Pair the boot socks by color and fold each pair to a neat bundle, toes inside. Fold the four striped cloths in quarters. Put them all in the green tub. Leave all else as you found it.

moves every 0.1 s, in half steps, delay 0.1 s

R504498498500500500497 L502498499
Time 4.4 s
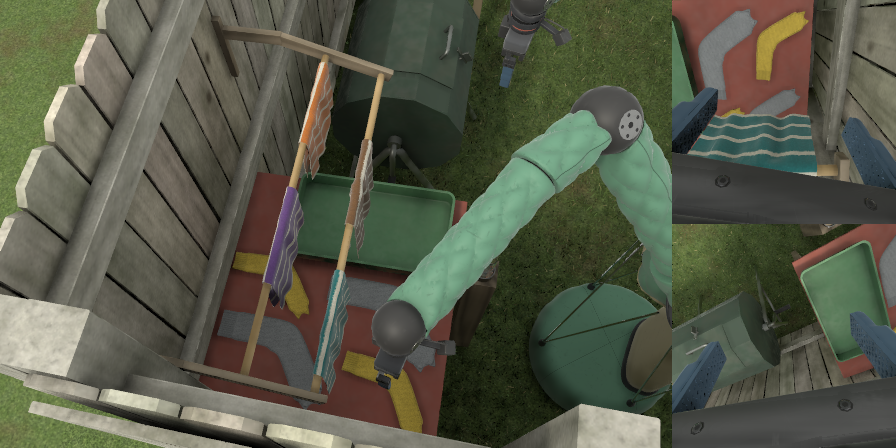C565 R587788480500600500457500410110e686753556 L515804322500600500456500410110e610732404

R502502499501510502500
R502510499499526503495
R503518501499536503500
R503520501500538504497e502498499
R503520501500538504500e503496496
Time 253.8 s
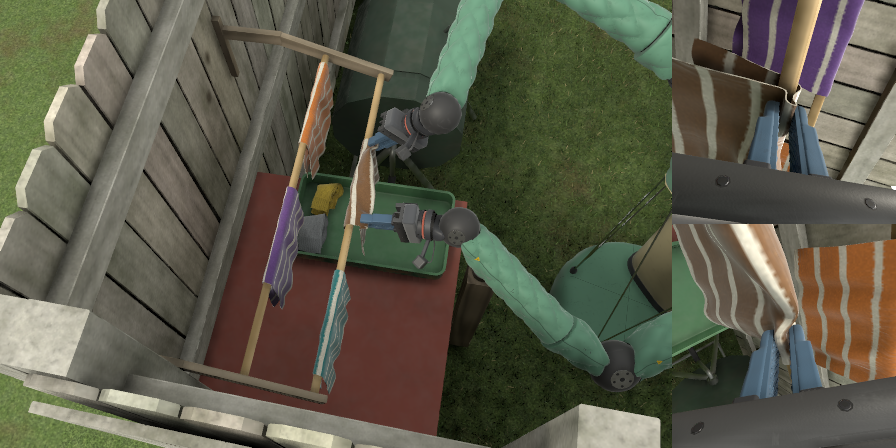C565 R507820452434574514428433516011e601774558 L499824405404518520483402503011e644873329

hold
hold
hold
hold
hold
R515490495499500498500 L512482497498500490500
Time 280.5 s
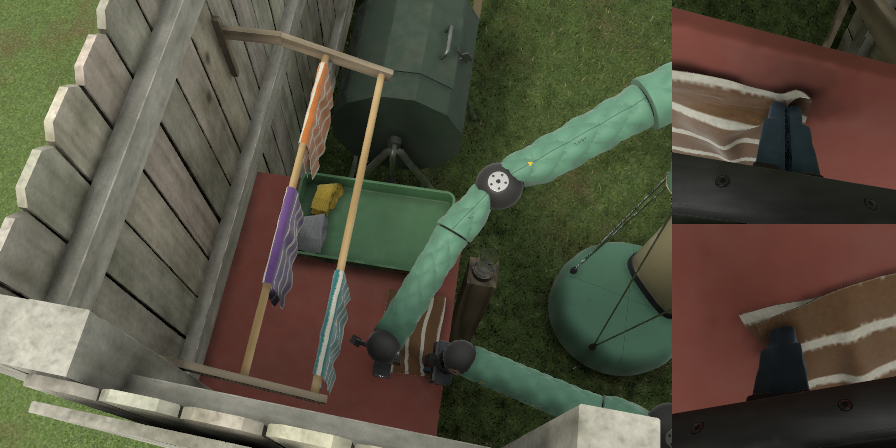C565 R508952349500600500521500598000e588855441 L538951345467594507480500402002e675888297

R502496495 L498500492
R502496499501500502510 L500500496500500500510
R503496501501500502509 L499498498500500500507
R505494502500500500514 L500496500500500500512
R504490505 L501492502
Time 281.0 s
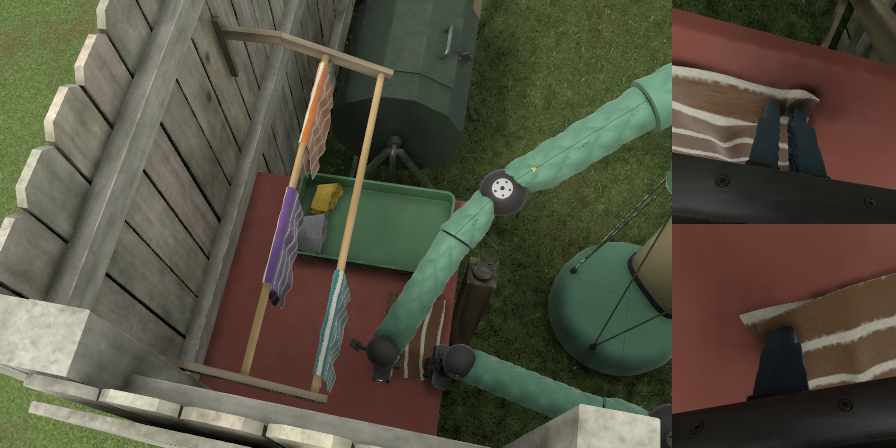C565 R508952346500600500521500598000e590855437 L538951343467594507480501402008e676888296

R504486505498500501527 L502488504498500501519
R504476509 L502480508
R507468514498500501540 L502470514500500500513e480486509
R507464523 L503466521e479486512
R507470525500500500500 L504468522
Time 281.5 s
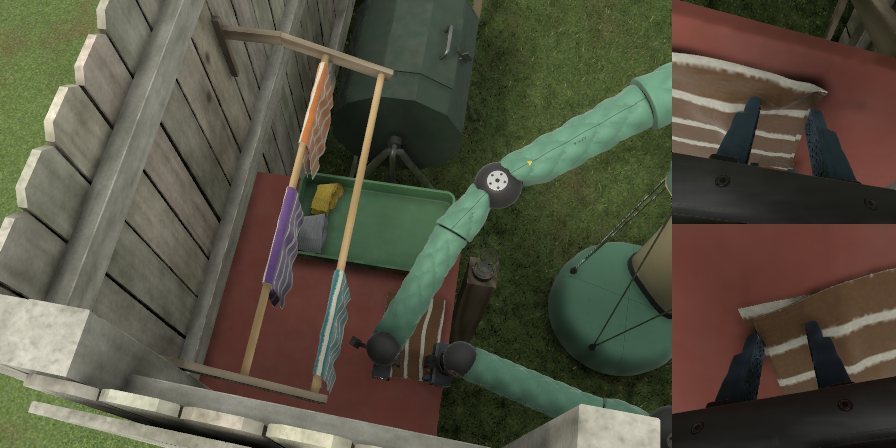C565 R508948348500600500521501598040e587853441 L538947344467594507480500402040e675886295

R506480517 L503482516
hold
hold
R503496501
hold
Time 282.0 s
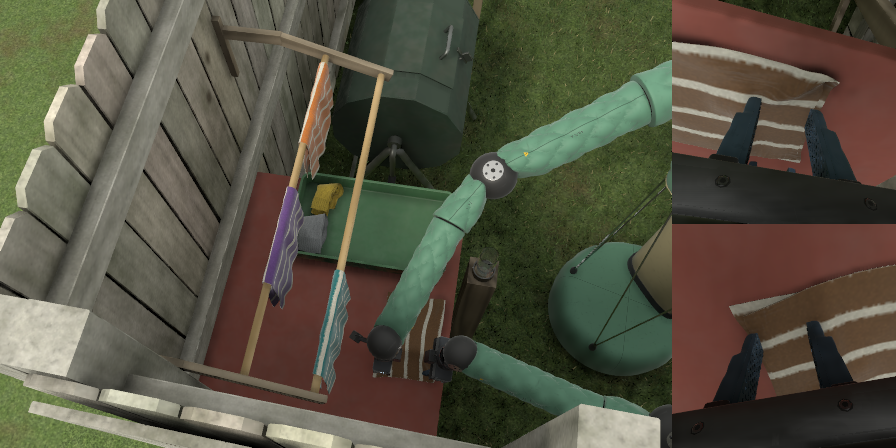C565 R509945350500600500521500598040e585851447 L538945346467594507480500402040e674885295

hold
R503494505 L503494505
R503494505
hold
hold
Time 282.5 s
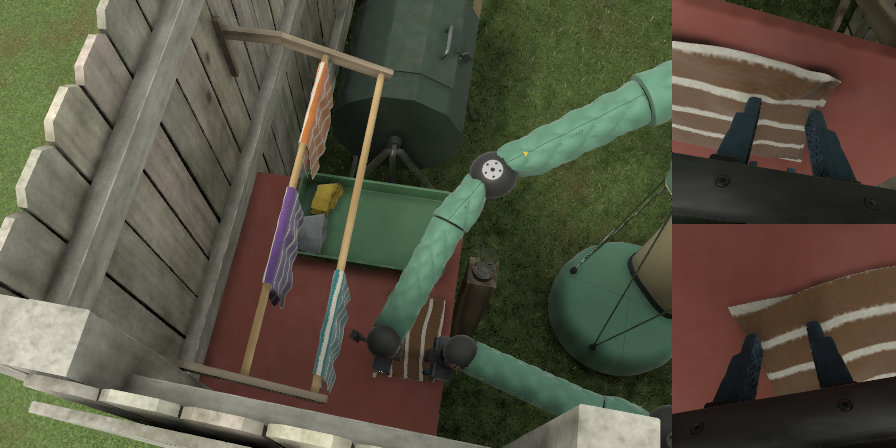C565 R509945350500600500521500598040e585851447 L538944347467594507480500402040e674885295

R506496522500500500509 L503498521500500500509
R513496542500500500517 L506498541500500500517
R516496567 L510498564
R521498578500500500510 L513496574498500501520
R524500593500500500500 L516498585
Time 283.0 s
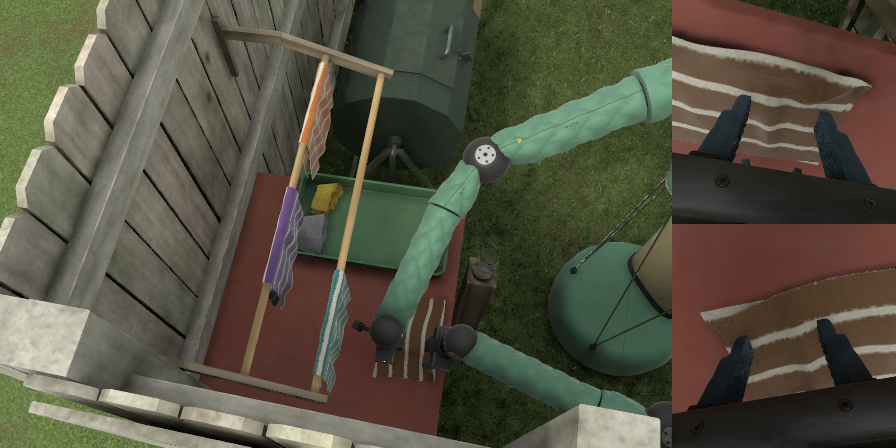C565 R511945360500600500521500598065e581849458 L539945356467594507480500402065e673886298

R527502591 L516500585
R519502564 L512500558
R511500524
hold
hold
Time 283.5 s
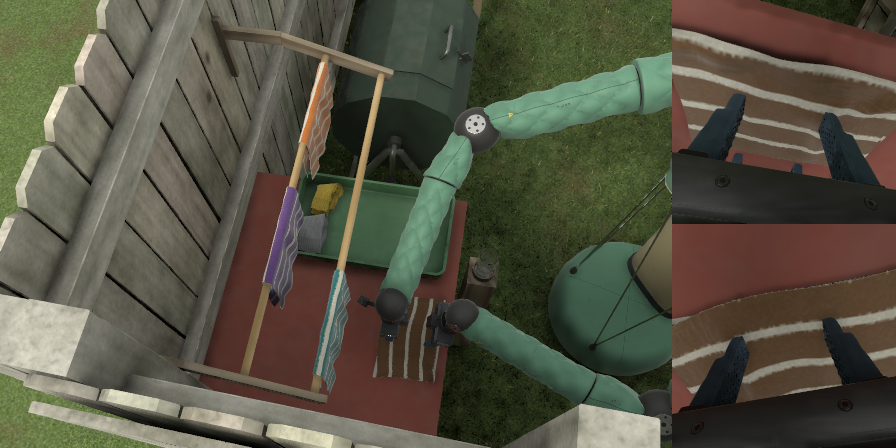C565 R514945375500600500521501598066e577848478 L541945370466594506480500402066e670889303

hold
hold
R501506493500500500503 L502508495500500500503e489498510
R499516483500500500506 L499520485500500500506
R499520478 L500524480
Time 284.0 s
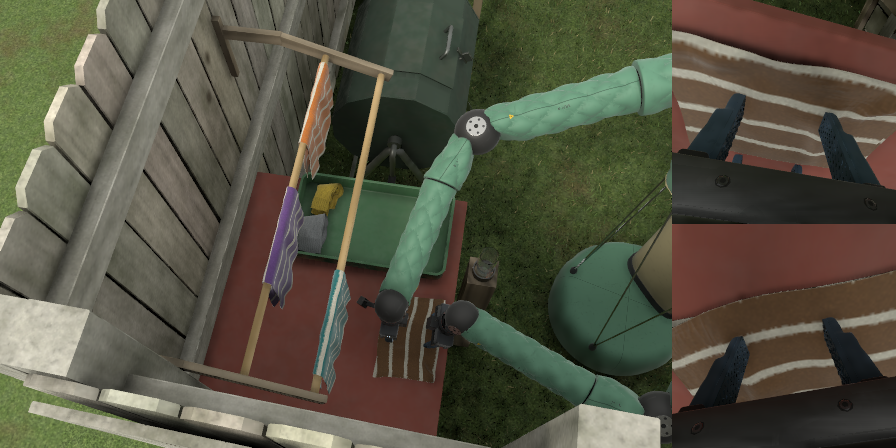C565 R514947374500600500521500598070e578848477 L541946369467594507480500402066e670889303

R500516482 L500518487
R503512492 L501512493
R504508498 L502510499
R503504501 L504506503
R503504501 L504504503
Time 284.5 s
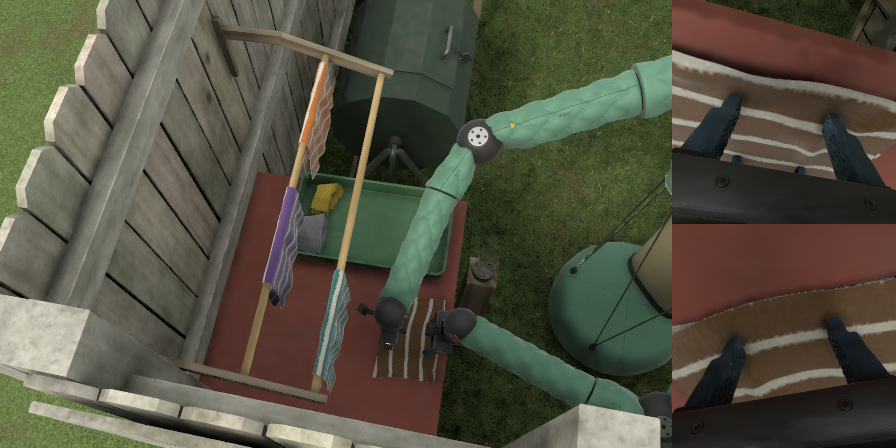C565 R514951371500600500521500598072e579851472 L540951366467594507480500402072e671890303

hold
L502500499
hold
hold
R503500501500500500492 L502500499500500500492
hold
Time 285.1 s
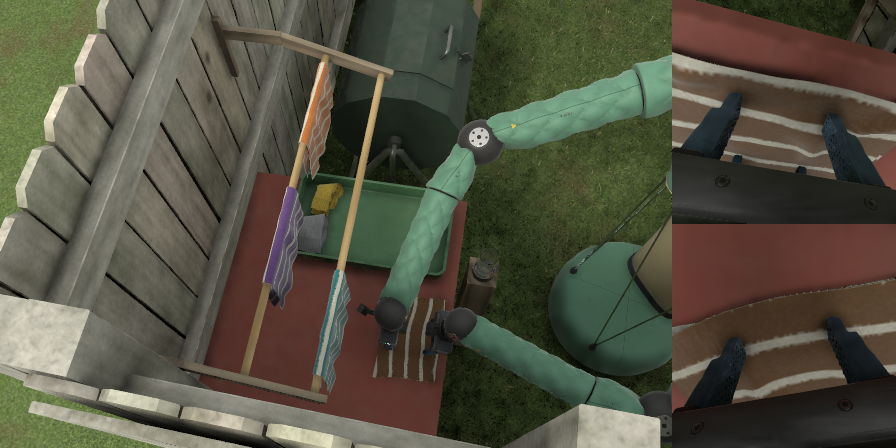C565 R514952371500600500521500598072e579852472 L540951366466594507480500402072e671891304

hold
R504500500500500500503 L502500499499500498503
R504500500500500500496 L502500499499500498496
R503500501 L502500499500500500500
hold
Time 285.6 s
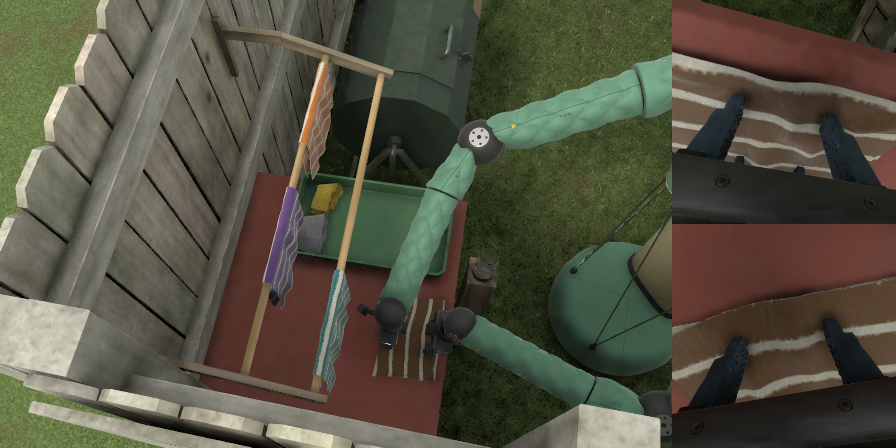C565 R514952371500600500521500598067e579852472 L540951366467594507480500402067e671891304

hold
R504500500500500500494 L502500499500500500494
hold
R503500501500500500495 L502500499500500500495
hold
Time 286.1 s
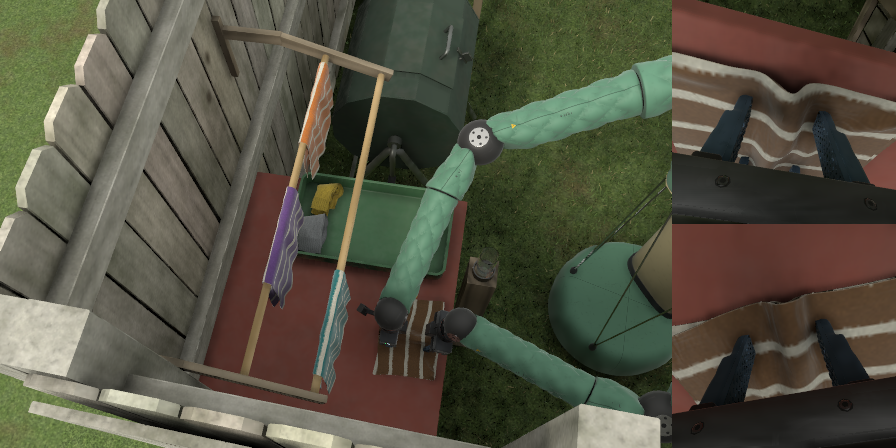C565 R514952371500600500521500598055e579852472 L540951366467594507479500402054e671891304

R504500500500500500494 L502500499500500500494
hold
R503500501500500500495 L503500501500500500495
hold
R503500501500500500494 L504500498500500500495
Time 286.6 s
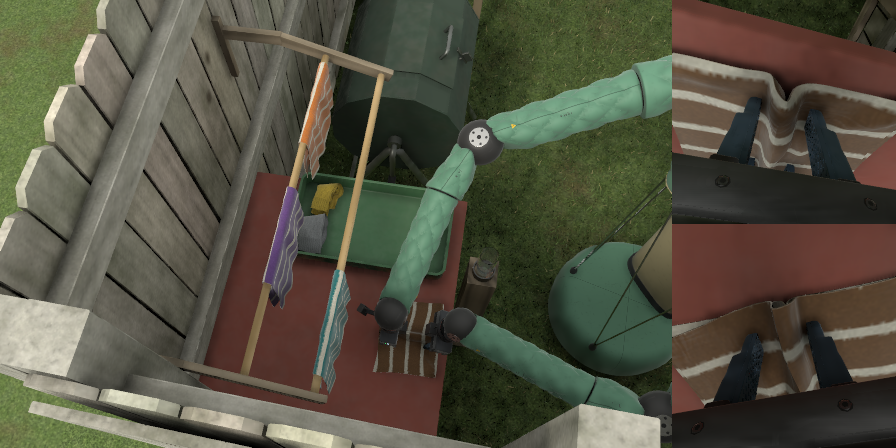C565 R513952371500600500521500598040e579852472 L540951366467594507479500402039e671891304

hold
hold
hold
R505500502500500500494 L502500499500500500493
hold
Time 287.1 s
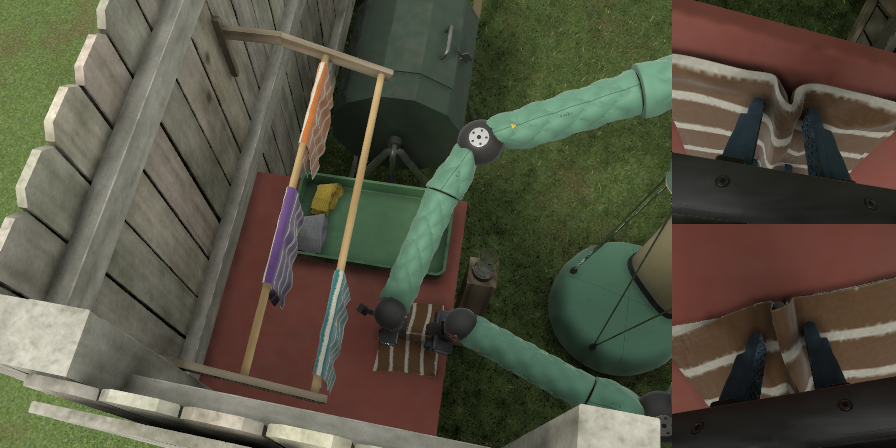C565 R513952371500600500521500598029e579852471 L540951366467594507479500402028e671891304

hold
hold
R503500501500500500493 L502500499500500500494
hold
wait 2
R504500500500500500494 L503500501500500500493
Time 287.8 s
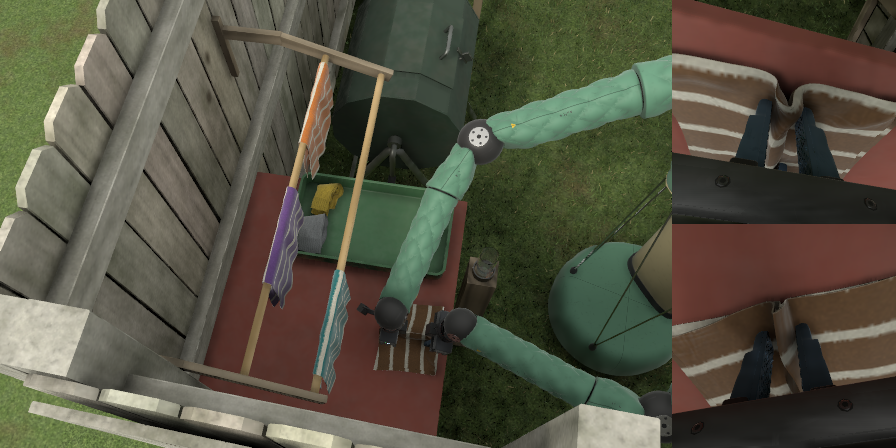C565 R514952371500600500521501598022e579852472 L540951366467594507479500402022e671891304

hold
hold
hold
R502500499500500500494 L502500499500500500494
hold
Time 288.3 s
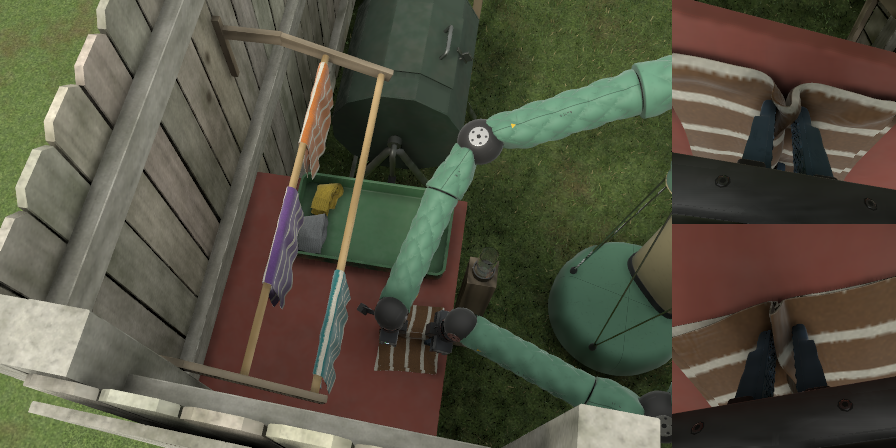C565 R514952371500600500521500598016e579852472 L540951366467594507479500402016e671891304

hold
R504500500
R504500500500500500496 L502500499500498500496
hold
R503498501500500500503
hold
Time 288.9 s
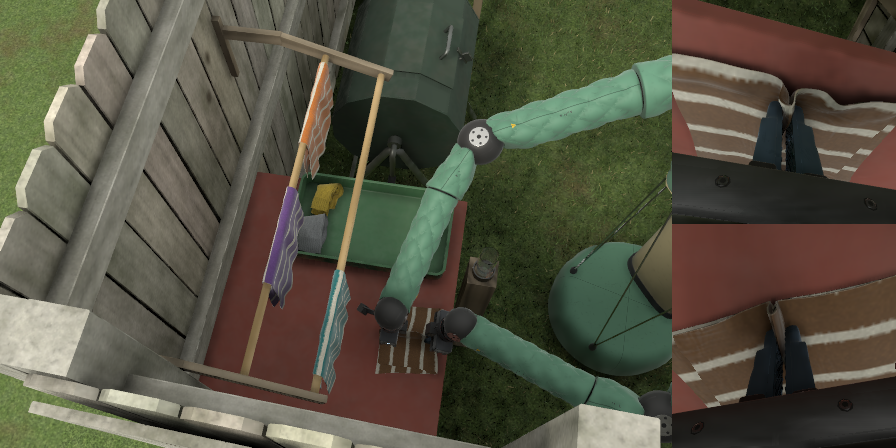C565 R514952371500600500521500598005e579852472 L540951366466594507480500402006e671891304

R502498499500500500495 L504498498
L504498498500500500490
R504496500 L502496499
L502496499
hold
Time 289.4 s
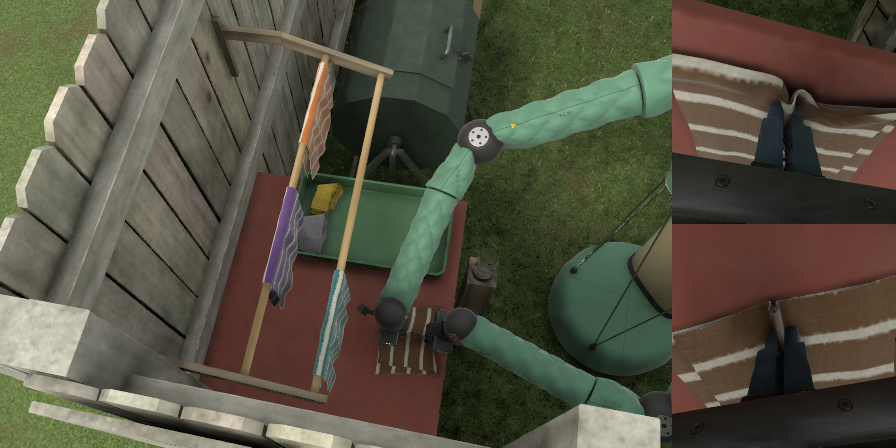C565 R514952371500600500521500598004e579852472 L540951366467594507480500402004e671891303

hold
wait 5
R504498498 L504498498
L503498496
R504498498
L502498499
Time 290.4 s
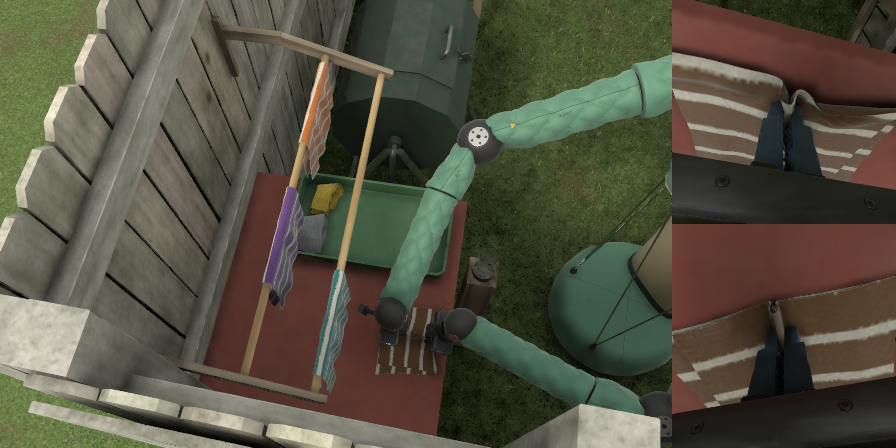C565 R514952371500600500521500598004e579852472 L540951366467594507480500402004e671891303

hold
R502498499500500500510 L503498501500500500510
R504500498500500500505 L502500499500500500504
R503502496500500500510 L501502497500500500510
R502502495 L502502495
R502502495500500500515 L502502495500500500513
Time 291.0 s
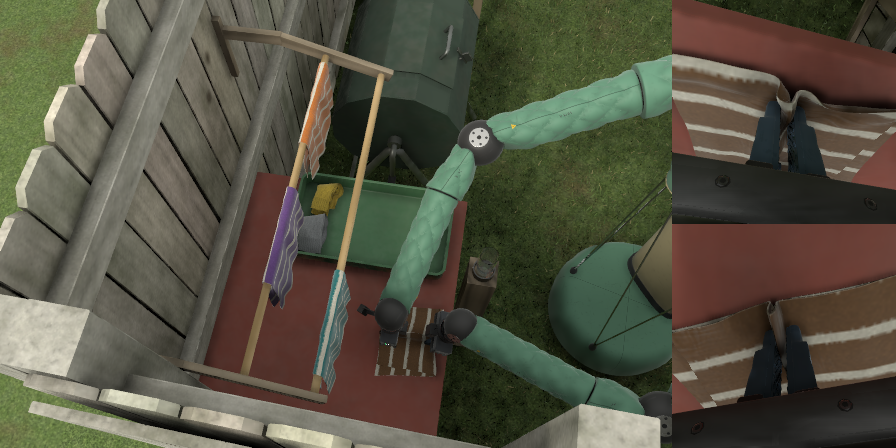C565 R514952370500600500521500598007e579852471 L540951366467594507480500402009e671891303

R502502495 L501502493
R502502495500500500508 L499502494500500500508
R502502495 L500502491
R500502496500500500507 L501502493500500500508
R501502493 L500502491
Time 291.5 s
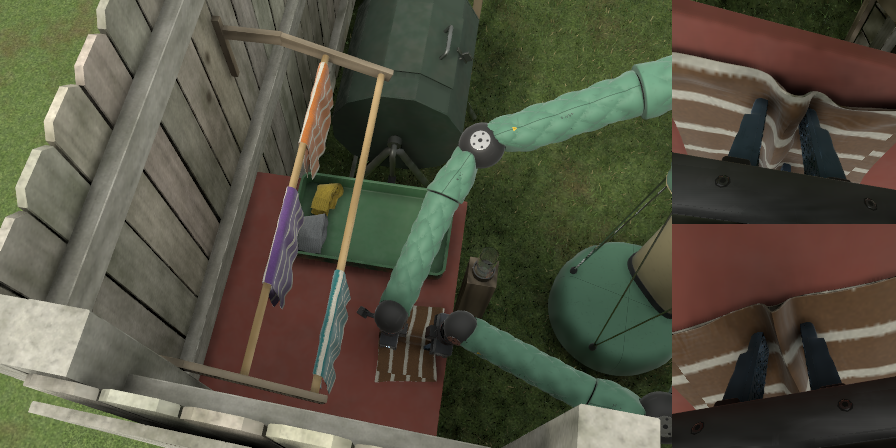C565 R513952368500600500521500598036e580852469 L540951364467594507479500402036e671891303

R501502493500500500508 L500502491500500500508
R500502491 L499502489
R502502490500498500508 L499502489500500500508
R502502490 L499502489
R501502493500500500508 L499502489500500500508
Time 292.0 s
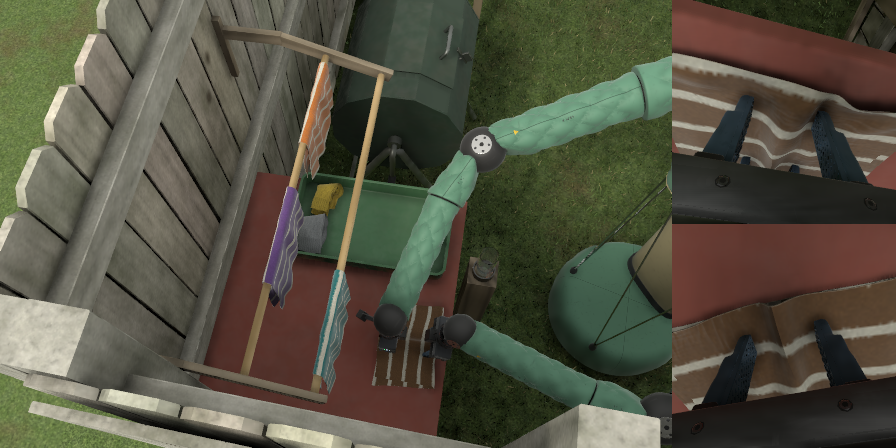C565 R513952366500600500521500598052e580853466 L539951362467594507479500402052e672890302

R500502491 L499502489
R499502489500500500509 L500502487500500500508
R501502488 L500502487
R501502488500500500508 L499502485499500498509
R500502487 L499502485
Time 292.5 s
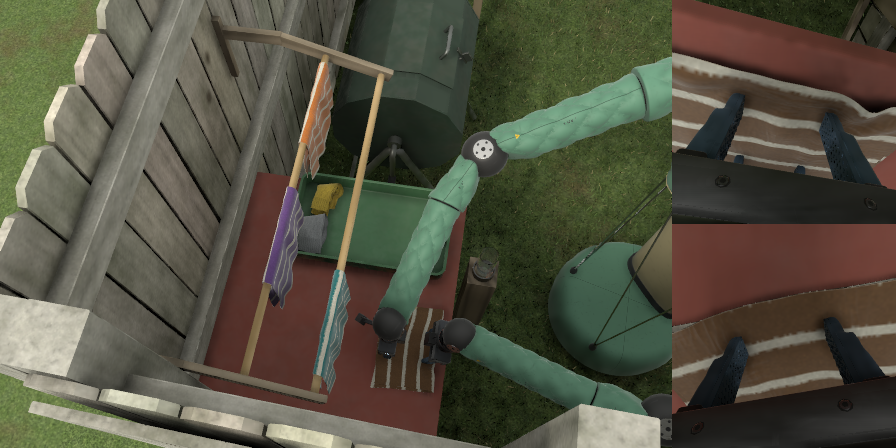C565 R512952364500600500521500598075e581853463 L539951359466594507479500402075e672890302

R500502487 L500502487500500500500
L502502490
hold
hold
hold
R504502498500500500493 L502502495500500500492
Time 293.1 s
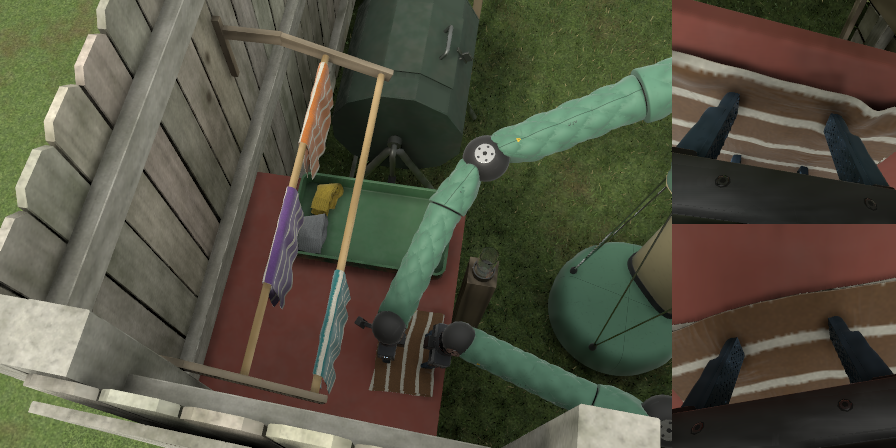C565 R512952362500600500521500598075e582853460 L538951357467594507479500402076e672890301

R502502495500500500490 L501502493500500500490
R501502493 L503502492
R502502495500500500490 L501502493499500498492
R502502495 L501502493
R503502496500498500497 L501502493500500500497
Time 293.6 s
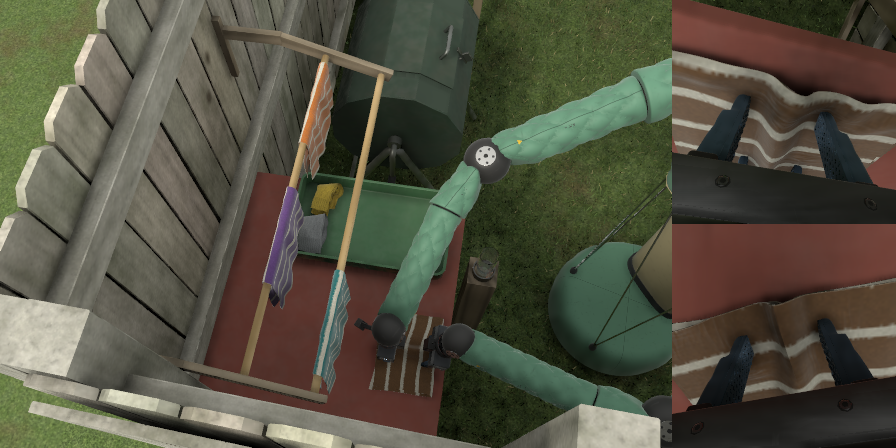C565 R512952360500600500522500598058e582854459 L538951356467594507479500402058e672889301

R502502495 L501502493
R501502497500500500494 L501502493500498500494
R502502495 L501502493
R500502496500500500495 L502502495500500500496
R502502495 L501502493
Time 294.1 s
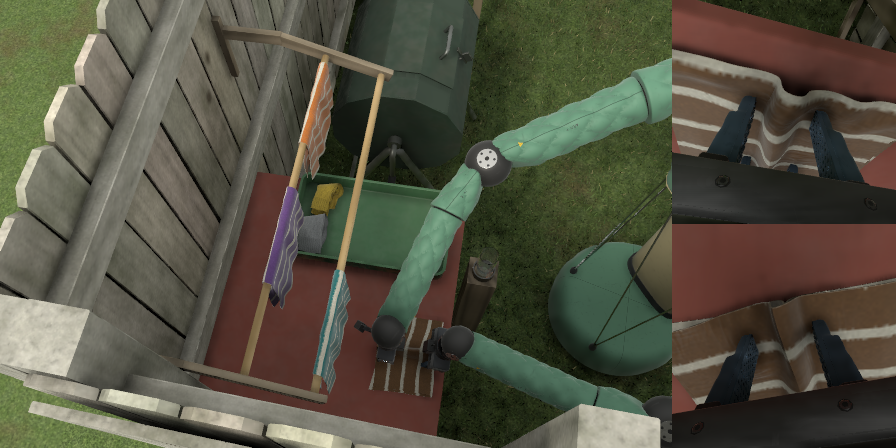C565 R511952359500600500521500598049e583854457 L538951355467594507480500402049e673889300

R502502495500500500495 L501502493500500500494
R502502495 L501502493
R502502495498500501495 L502502495500500500496
R502502495 L501502493
R501502497500500500494 L501502493497500499494
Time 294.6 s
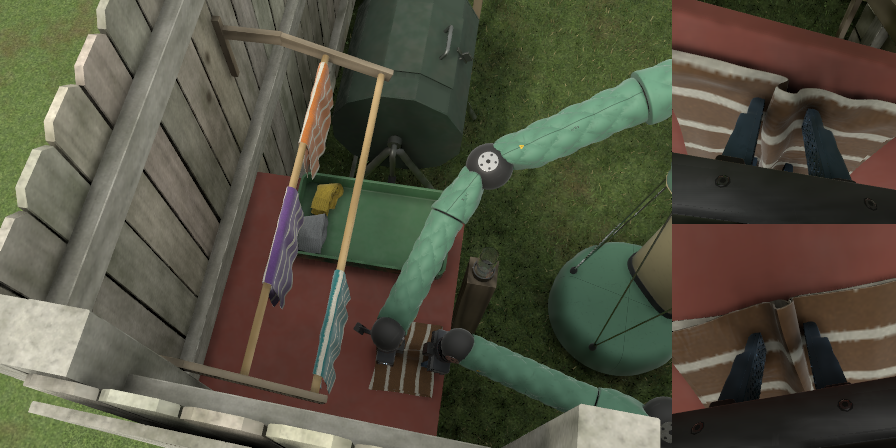C565 R511952357500600500521501598035e583854455 L537951353466594508479501402035e673889300

R502502495 L501502493
R502502495 L502502495500500500500
hold
hold
hold
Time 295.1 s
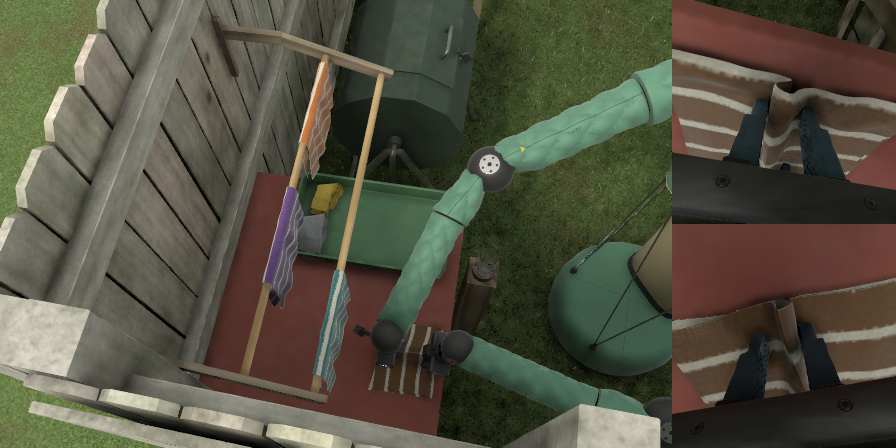C565 R511952356500600500522500598029e584854453 L537951352467594507479500402029e673889300

R502502499500500500496 L503502496500500500496
R500502496500500500490 L501502493500500500490
R501502493500498500490 L500502491500500500490
R501502493500498500490 L501502493499500498496
R502502495 L501502493
R503502496498500501496 L500502496500500500494
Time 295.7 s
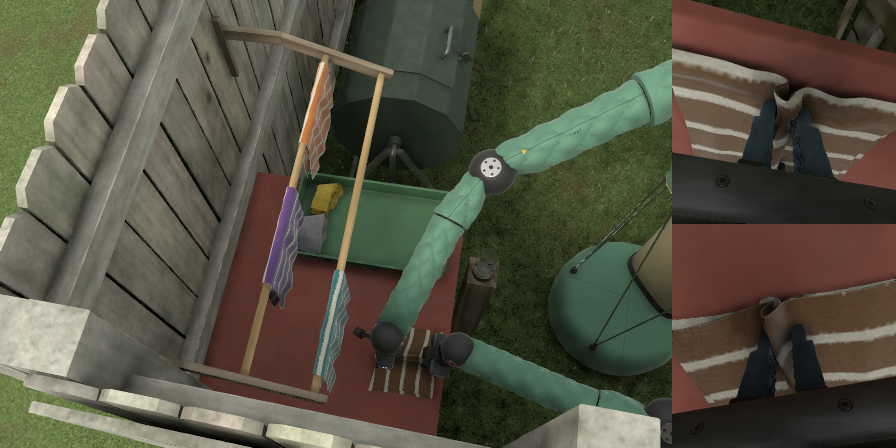C565 R511952355500600500521500598014e585855450 L537951350467594507479500402016e673889299

R501502497 L500502496
R502500499500500500497 L502502495498500501497
R501500497
L503502496
R502500499 L503500496
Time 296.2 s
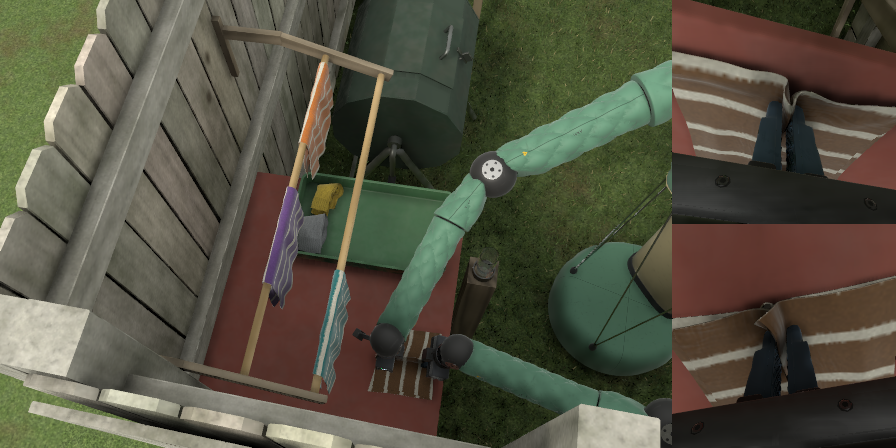C565 R510952353500600500521500598007e585855449 L537951349466594507479500402006e673888299

R502498499 L503498496
Le485494511
hold
L503498501500500500490
hold
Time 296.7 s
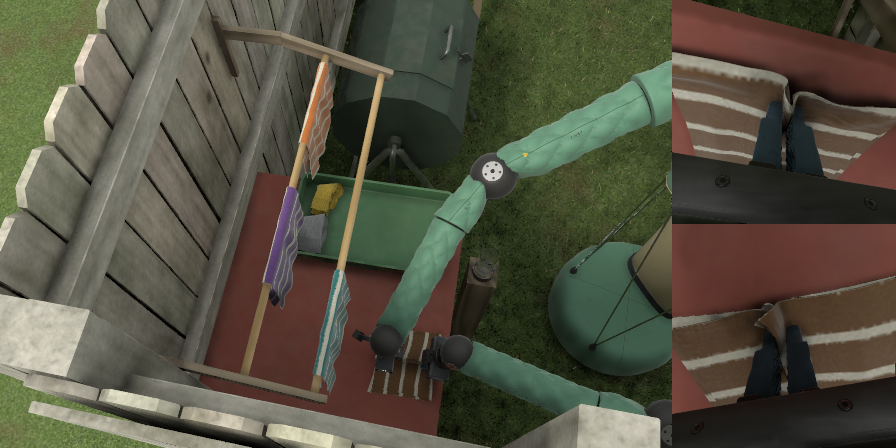C565 R510952353500600500521500598007e585855448 L537951348466594507479500402006e673887298

hold
hold
hold
hold
R503484501 L503486501
R503472501 L503474501
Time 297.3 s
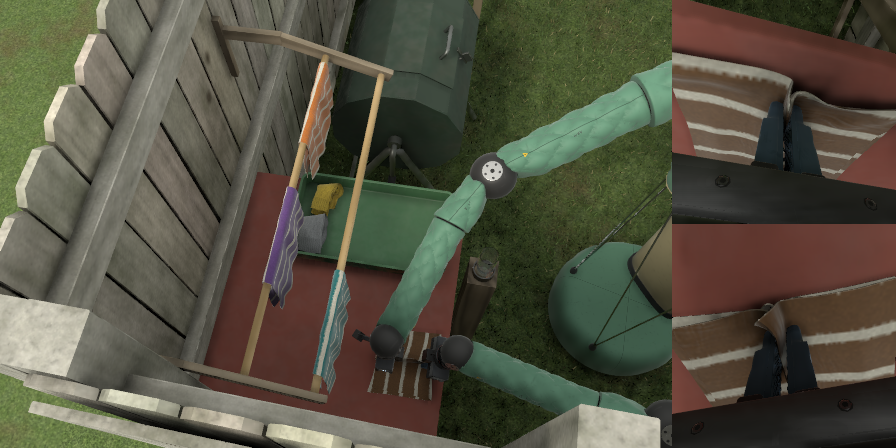C565 R510952353500600500521500598007e585854448 L537951348466594507479500402004e673887298

R501462502498500501495 L501464502
R503460505 L501458502
R503456505 L501454502
R504452503 L501452502
R502450504 L502452504
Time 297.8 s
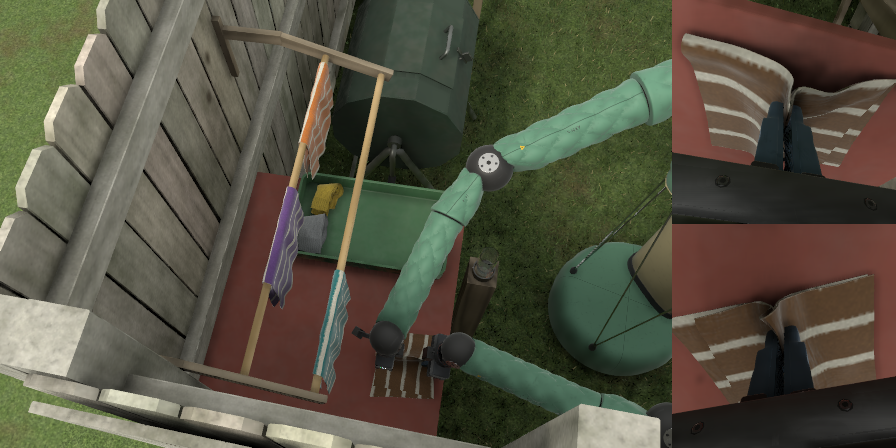C565 R510944353500600499521501598004e583850453 L537943348466594507479500402004e673885296

R501450506 L501450506
R502446508 L500448509
R501442511 L499444512e475476507
R500436524498500501500e494476505 L499436522497498499500
R498430538494500501500e489472534 L499430536494498501500
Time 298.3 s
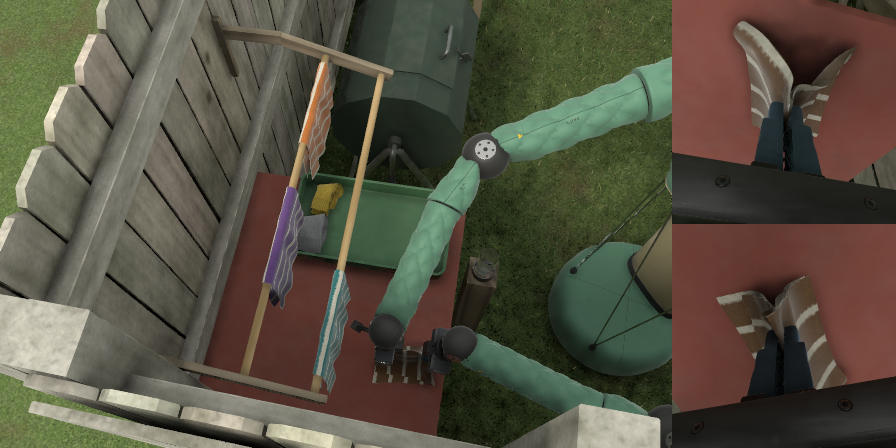C565 R510931354500600499521501598004e580843458 L536931350466594507479500402004e671880294

R498428556490500502500 L500430555490498502500
R502436570489500501500 L500436566490498502500
R504446573491500500500 L500446571492500502500
R505458573494500501500 L503458572494500501500
R506466574494500501500 L506466574494498501500
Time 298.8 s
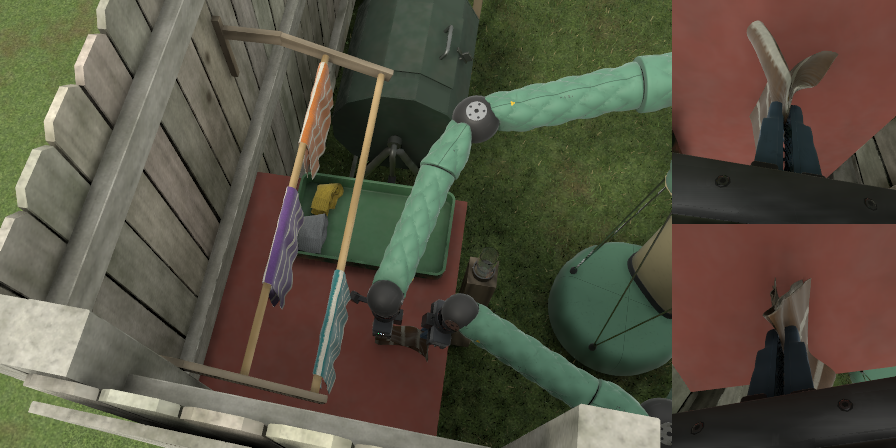C565 R509915368498600492521508598004e575833480 L535915363465594500481493402004e663873298

R510472577494500501500 L510470577494498501500
R512478583494500501500 L511478581495500503500e462492551
R512482583495500503500 L511484581495500503500e465494552
R510488555 L509488553
R507496519 L507496519
